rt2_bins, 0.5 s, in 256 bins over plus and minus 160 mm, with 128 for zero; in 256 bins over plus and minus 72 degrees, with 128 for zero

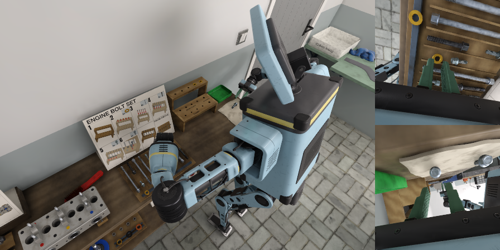R 363 -285 55, -6 90 -42, -100 -6 1, 32. L 326 396 48, 1 -1 -100, 99 -10 1, 15. Base. Camera -87 753 1002, 42 -50 -76, -71 -70 7

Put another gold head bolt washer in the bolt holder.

0 128 128 128 128 128 128 182 129 130 113 128 129 127 219 128 128 128
